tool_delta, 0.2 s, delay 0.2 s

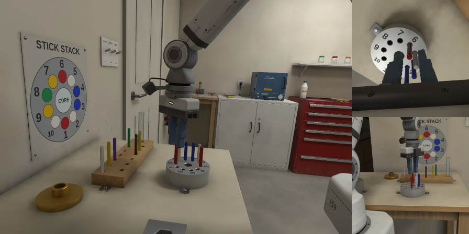R 10 180 553, 0 100 0, -63 0 78, 24. Camera 283, 1 20 98, 100 -5 0

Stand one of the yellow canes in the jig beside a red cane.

R506547472500500524500
